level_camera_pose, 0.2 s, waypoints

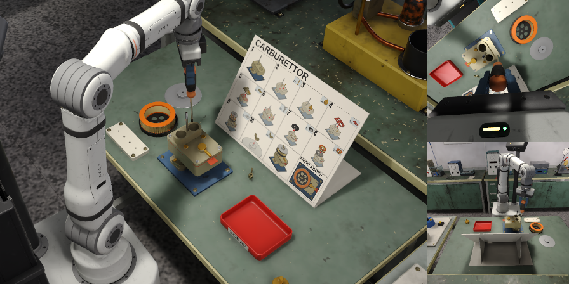R -67 1011 1178, 0 100 -1, -20 1 98, 31. Base. Camera 1292, 0 73 68, 100 0 0
R483753544500600499480501598031 B500500500

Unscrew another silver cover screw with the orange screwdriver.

R483753544500600499457501590000
